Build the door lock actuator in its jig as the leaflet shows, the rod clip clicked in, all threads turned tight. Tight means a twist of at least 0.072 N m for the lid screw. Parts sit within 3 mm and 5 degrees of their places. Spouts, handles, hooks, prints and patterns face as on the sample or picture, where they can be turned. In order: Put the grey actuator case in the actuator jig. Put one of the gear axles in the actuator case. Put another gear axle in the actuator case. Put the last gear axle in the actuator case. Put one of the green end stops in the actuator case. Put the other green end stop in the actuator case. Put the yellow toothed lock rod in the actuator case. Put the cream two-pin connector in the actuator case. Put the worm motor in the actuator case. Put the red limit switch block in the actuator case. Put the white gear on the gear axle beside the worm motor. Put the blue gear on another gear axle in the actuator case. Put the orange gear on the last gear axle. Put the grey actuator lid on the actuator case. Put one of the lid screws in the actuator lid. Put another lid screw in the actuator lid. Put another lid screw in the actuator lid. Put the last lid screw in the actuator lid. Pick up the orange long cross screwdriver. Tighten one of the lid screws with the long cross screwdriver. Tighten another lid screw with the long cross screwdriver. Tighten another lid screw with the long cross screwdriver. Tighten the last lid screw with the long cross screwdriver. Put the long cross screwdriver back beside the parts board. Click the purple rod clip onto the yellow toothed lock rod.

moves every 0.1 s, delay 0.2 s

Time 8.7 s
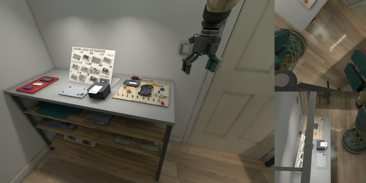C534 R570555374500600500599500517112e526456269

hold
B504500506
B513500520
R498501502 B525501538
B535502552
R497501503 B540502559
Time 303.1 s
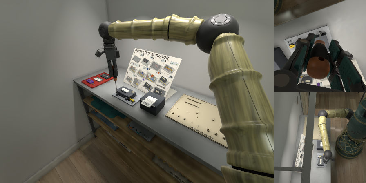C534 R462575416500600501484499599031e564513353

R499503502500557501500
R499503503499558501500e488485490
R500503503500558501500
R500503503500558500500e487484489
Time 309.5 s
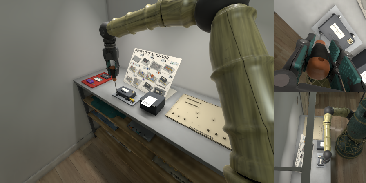C534 R462575418501600501598500480031e553496341

hold
hold
R500503500499497501500
R501500500499494501500
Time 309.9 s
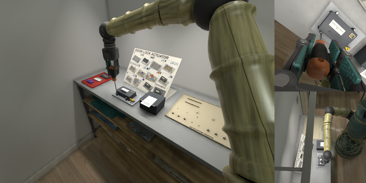C534 R462575418501600500596499470031e551495340

R501496500499495501500
R500491500500496500500
R499483499500487500500
R500479499500475500500e508504504
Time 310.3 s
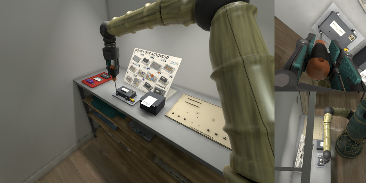C534 R462574417500600500597500477031e552495340

R504481503500462500500e513510509
R507486508500452500500e515515513
R509493510499448500500e515518515
R510498510499449499500e514519514
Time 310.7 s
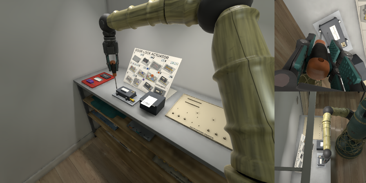C534 R463566418500600500598500521030e555497341

R511500510500449499500e513519513
R510499510500449500500e512519512
R510499511500449500500e511518511
R511499511500449500500e510518512
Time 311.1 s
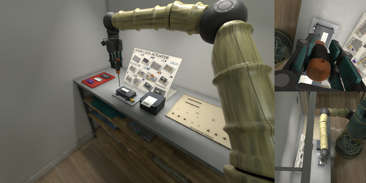C534 R468565423500600500555500584030e562505347

R511499512500450500500e509517510
R512500512499450499500e508516508
R512502512499453499500e506516509
R511505513500458500500e507515508
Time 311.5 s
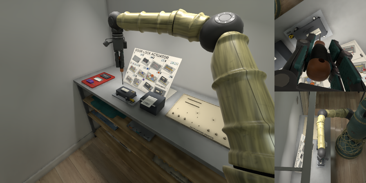C534 R473565428500600500483500598030e566512352

R508508510500468500500e506513506
R504509504500482500500e504509504
R500507501500493500500
hold
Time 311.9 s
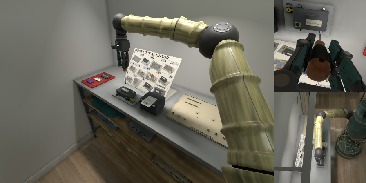C534 R477567433500600500436500577030e569519355

R500500499
R500500499
R500500500501499500500
hold
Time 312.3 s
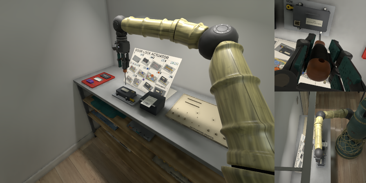C534 R477569433500600500431500573030e570520356

R499499499500500500500
hold
R500500500500499500500
R500507501500492500500
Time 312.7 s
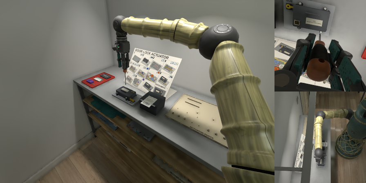C534 R477569433500600500431500572030e570520356

R501514502500486500500
R500515502500490499500
R500511501500499500500
R499505499500518500500e500501501
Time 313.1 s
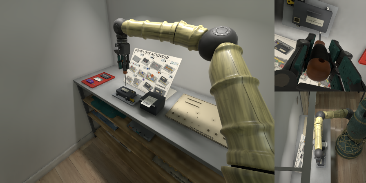C534 R477573433500600500422500563030e570522357

R498503498500536500500e498496498
R497503499500547500500
R496503499500552500500e493489495
R496503500500554501500e493490496
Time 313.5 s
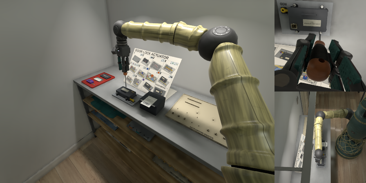C534 R477574433500600501448499585030e570522357

R498503501499555501500e492489495
R499503502499555501500
R498503502499555501500e491489494
R498503501500554501500
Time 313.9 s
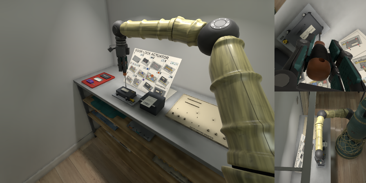C534 R476575434500600501525499597030e567516354

R499503501500554501500e492488493
R500503502500555501500
R499503502500556501500e489488493
R499503501500557501500
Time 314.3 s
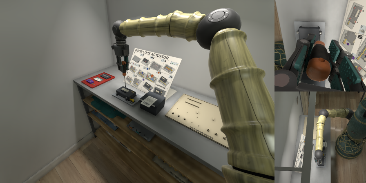C534 R476575435500600501587499549030e563510351

R499503501500557501500e489488492
R500503501500558502500
R500503500501558502500e490487490
R500503500501558502500
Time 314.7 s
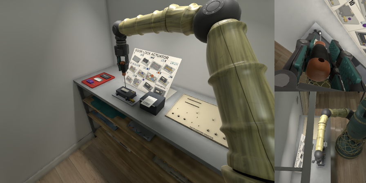C534 R477575436502600500595498468030e557504347

R499503499501557502500e487486489
R499503500501555502500
R500502500501538501500
R499502500501517500500
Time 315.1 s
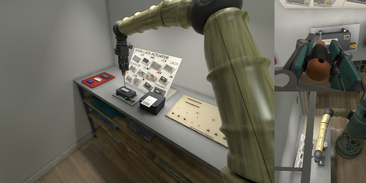C534 R477575435501600500539500408030e551498342

hold
hold
R500500500500498501500
R501499500500495501500
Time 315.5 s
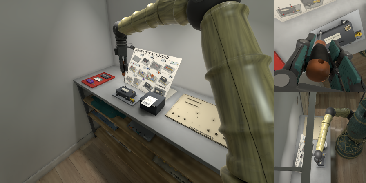C534 R477575435501600500515500401030e547495340

R500496500499488501500e509504505
R499493500500479500500e511506506
R499495500500463500500e513509508
R498498499499450500500e515513510
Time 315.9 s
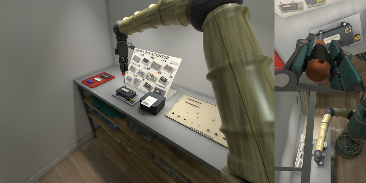C534 R477574435500600500528500404030e549496341

R498499499499444500500
R499499499499444500500e515515511
R498500498500444500500
R499500499500444500500e514515510
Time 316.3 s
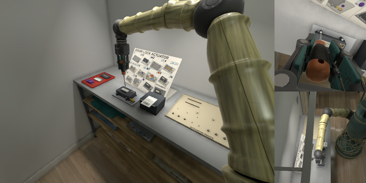C534 R476573435500600500585500448030e555500344

R499500498499446500500
R500500498499446500500e512515510
R500500498500446500500
R500500498500445500500e511515509
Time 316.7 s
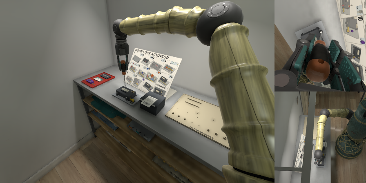C534 R476573434500600500596500528030e561507349

R500500498500445499500
R501501499500446499500e509515508
R501500498499445500500
R502500499499446500500e508514507
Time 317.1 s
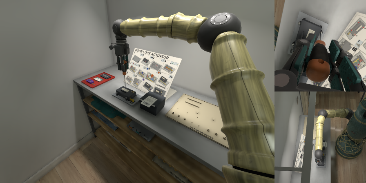C534 R476573434500600500546500589030e565513352

R501500499500446500500
R501500499500447500500e506514507
R501499500500448499500
R501500501499448500500e504513506
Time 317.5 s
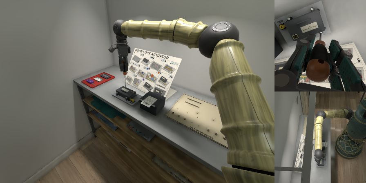C534 R477574433500600500466500594030e569519355

R501499501499448500500
R501500500500447500500e504513506
R501500501500448500500
R501501501500450499500e502512505
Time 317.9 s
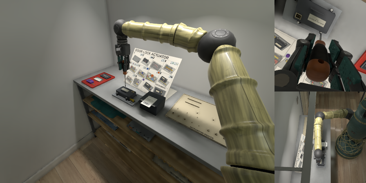C534 R478573434500600500410500543030e571524358

R500503501500463499500
R499506500500480500500
R499506498500507500500
R499504497500531500500
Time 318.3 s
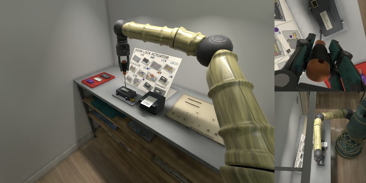C534 R478574434500600500402500482030e572529360

R498504496500545500500e494474489
R497504497499550500500e489467485
R497504497499553500500e488473487
R496504498499554500500e488482491
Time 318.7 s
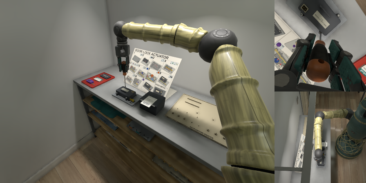C534 R477575433499600501404499528030e571524357

R496504500499556500500e488486493
R496504501499555500500e488488494
R497504501499555500500e487488494
R498504502499556501500e487488494
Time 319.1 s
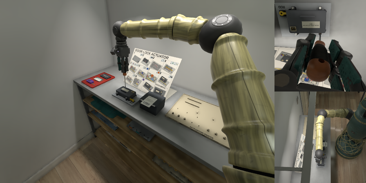C534 R476575433500600501453499588030e567514353

R498504502499556501500e487489493
R498504502499556500500e485489493
R499504503499558500500e484488493
R500504503499558501500e484487492
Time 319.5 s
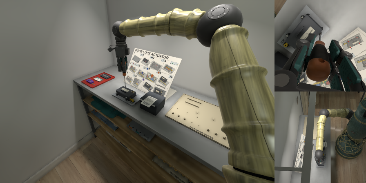C534 R475575434500600501532499595030e561508350

R501504502499557501500e485487491
R501504502500558500500e484488491
R501504502500558500500e483488491
R501503501500558500500e482487490
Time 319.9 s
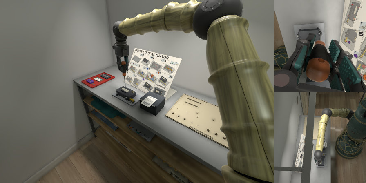C534 R476575436499600501592500539030e555502346

R502503500500558500500
R502503499500558500500
R501503499500558500500e480488487
R500503498500559500500
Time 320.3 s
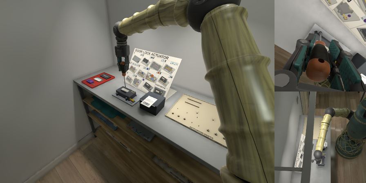C534 R477576436500600500590500456030e548496341

R500503498500559500500
R499503498500546500500
R499503499500523500500
R500503500500507500500
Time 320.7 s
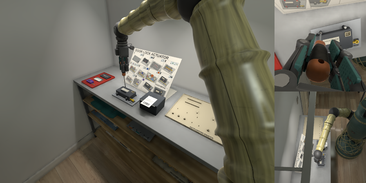C534 R477576435500600500527500404030e538491335

hold
hold
R499501500500498500500
R499498500500495500500e505502503
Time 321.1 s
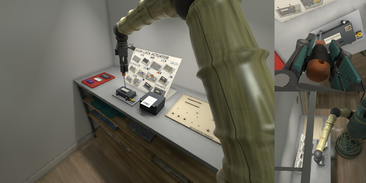C534 R477576435500600500515500401030e535489333

R500495500499488500500
R500493500499479500500
R499494500500463501500
R498497499500448501500e523509512
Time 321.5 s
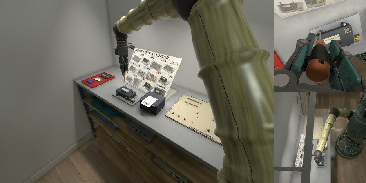C534 R477575435500600500525500403030e537490334

R499499499500443500500
R499500499499443500500e522513514
R498499499499443500500
R499500499500443500500e520514513
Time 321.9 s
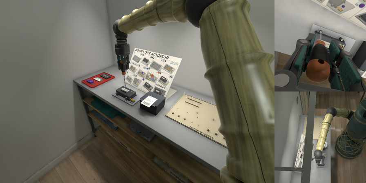C534 R476573435500600500587500450030e545493338

R500500499500444500500
R499501498499443500500e518515512
R499500498499443500500
R500501498500443500500e517516511
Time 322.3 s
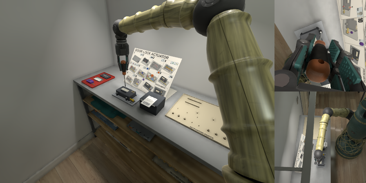C534 R476573434500600500595500532030e553499343

R501500498500444500500
R501500498500445500500
R501499499499445500500e512515510
R501500499499446499500
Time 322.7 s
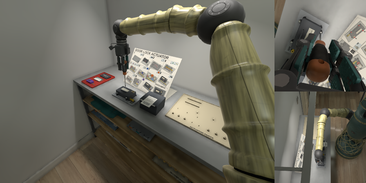C534 R477573434500600500538500592030e560505348

R502501500500446500500e511516510
R500501499500446500500
R501499500500446500500e508515508
R501499501499446500500
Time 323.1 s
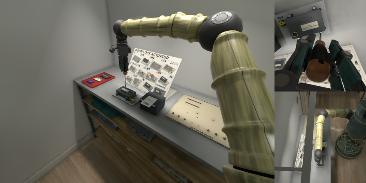C534 R477574434500600500459500591030e566512352

R501500501499447500500e506515508
R501500501500448500500
R501500501500448500500e505513506
R500502500500455499500
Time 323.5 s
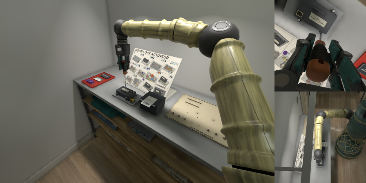C534 R478574434500600499406500534030e569518355

R499506500500470500500
R499506499500493500500
R500505498500520500500e501499500
R499503497500539500500e499494497
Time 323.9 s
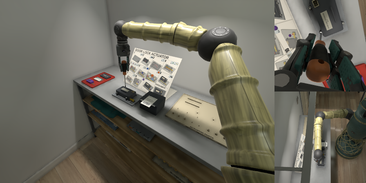C534 R478575434500600500402500480030e570522357

R498503497500549500500
R497503497500553500500e493488495
R496503497499554500500
R495503498499554501500
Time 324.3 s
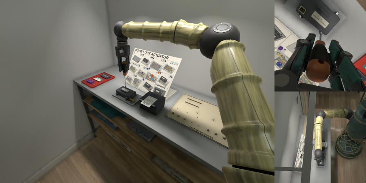C534 R477576434500600501407499538030e570519355

R496503500499555501500e490489495
R496503501499555501500e489491496
R497503502499554501500e489489494
R498503502500555501500
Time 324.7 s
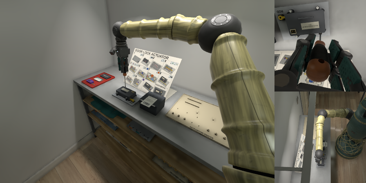C534 R476576433500600501463499593030e566513353

R498503502500556501500e488488493
R499503503500556500500
R500503503500558501500
R500503503500558500500e486488492
